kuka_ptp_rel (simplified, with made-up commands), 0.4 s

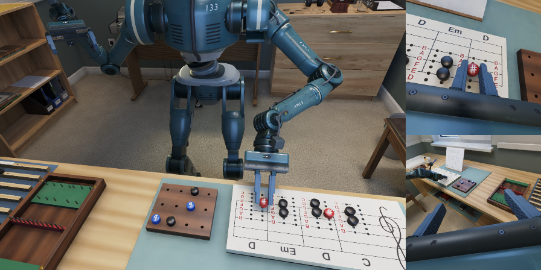R joints -19 41 74 134 -65 85 -27, 294 -360 1099, 75 59 -31, 64 -76 10, 110. L joints 42 46 -57 99 15 -52 -123, 609 246 820, 81 -2 -58, -3 -100 0, 21. Torso joints 343. Base. Camera 1001 184 1349, -76 -16 -63, -16 99 -6

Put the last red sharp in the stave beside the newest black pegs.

R: PTP_REL {A1 0.01, A2 0.10, A3 -0.11, A4 0.00, A5 -0.07, A6 -0.08, A7 0.06}
L: PTP_REL {A1 -1.72, A2 -0.97, A3 -0.50, A4 -2.07, A5 -2.53, A6 2.19, A7 1.31}
L: GRIP(0.2)
